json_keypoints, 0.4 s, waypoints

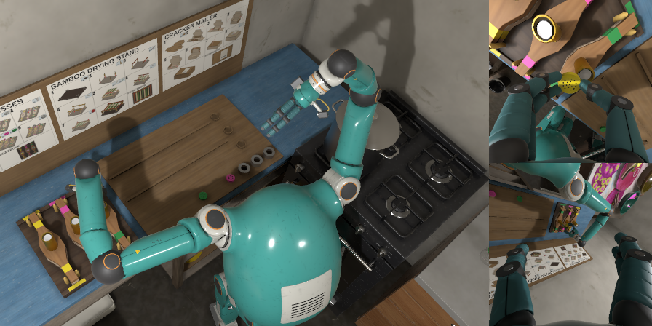R 181 37 636, 0 67 -75, -64 57 51, 126, tips 0 -75 146, 12 74 147, -12 74 147. L 319 536 169, 0 -1 -100, 89 -46 0, 26, tips 0 22 145, 12 -21 146, -12 -21 146. Base. Camera -459 524 1600, 46 -31 -83, -37 -92 13
{"right": {"points": [180.9, -42.8, 725.6, 228.0, -4.9, 598.8, 134.6, 79.1, 673.4], "thumb": [0.0, -74.9, 145.6], "index": [11.5, 73.7, 146.7], "middle": [-11.5, 73.7, 146.7]}, "left": {"points": [319.8, 537.4, 288.7, 339.5, 525.9, 168.8, 299.1, 546.9, 168.7], "thumb": [0.0, 21.8, 145.0], "index": [11.5, -20.8, 146.4], "middle": [-11.5, -20.9, 146.4]}, "base": [0.0, 0.0, 0.000]}

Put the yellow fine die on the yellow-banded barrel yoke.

{"right": {"points": [181.3, -42.9, 725.4, 228.2, -5.1, 598.5, 134.9, 79.0, 673.1], "index": [11.5, 73.6, 146.8], "middle": [-11.5, 73.6, 146.8]}, "left": {"points": [294.0, 682.5, 306.4, 307.2, 675.2, 186.3, 279.5, 689.7, 186.5], "thumb": [0.0, 9.4, 140.8], "index": [11.5, -11.5, 143.8], "middle": [-11.5, -11.6, 143.8]}}
